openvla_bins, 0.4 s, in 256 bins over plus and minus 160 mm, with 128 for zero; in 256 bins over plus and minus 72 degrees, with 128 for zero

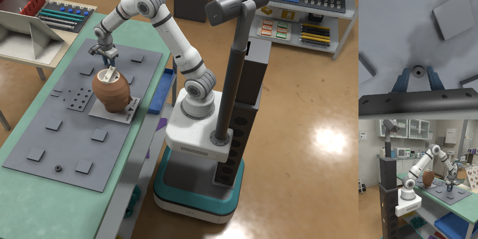R -363 -284 1801, -3 61 79, -80 -49 35, 39. Base. Camera 1293, 3 -61 -79

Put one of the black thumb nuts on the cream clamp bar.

128 128 128 128 128 128 39 128 128 128
